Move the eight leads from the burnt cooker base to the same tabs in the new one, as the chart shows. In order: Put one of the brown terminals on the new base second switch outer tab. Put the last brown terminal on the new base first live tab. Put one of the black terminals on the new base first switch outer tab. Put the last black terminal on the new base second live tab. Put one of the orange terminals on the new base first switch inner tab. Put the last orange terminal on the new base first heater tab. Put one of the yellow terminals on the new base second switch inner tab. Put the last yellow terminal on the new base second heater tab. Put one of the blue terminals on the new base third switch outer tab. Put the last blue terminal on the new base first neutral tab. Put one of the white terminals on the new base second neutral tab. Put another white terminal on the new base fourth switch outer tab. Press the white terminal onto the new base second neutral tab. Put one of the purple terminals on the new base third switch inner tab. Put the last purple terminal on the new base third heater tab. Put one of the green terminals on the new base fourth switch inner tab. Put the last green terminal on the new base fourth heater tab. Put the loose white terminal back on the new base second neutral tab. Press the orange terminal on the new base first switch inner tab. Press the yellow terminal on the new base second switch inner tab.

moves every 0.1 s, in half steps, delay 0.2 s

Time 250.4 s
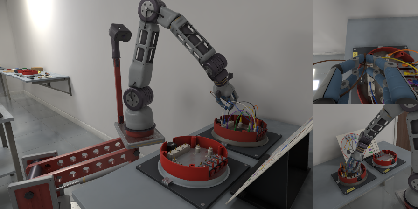C516 R587575495545580540567499426000t520491644i518506644m482508647r482492647e497462504

hold
R500500500
hold
Rm500505499r500496499
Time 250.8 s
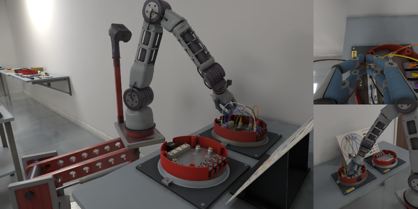C516 R586580495546579541567499426000t520491644i518506644m482508647r482492647e499463502

hold
Rr500497500
hold
hold
hold
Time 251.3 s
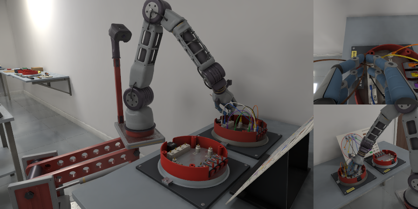C516 R586580495546579541567499426000t520491644i518506644m482513646r482489647e499463502

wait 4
R505506493
R510512488502498502500
R512516490
R513518496502498502500
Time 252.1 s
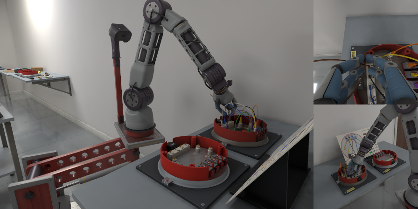C516 R587581494545579541568500426000t520491644i518506644m482513646r482489647e501464501

R511520502
R509518507
R507514507
R507510507
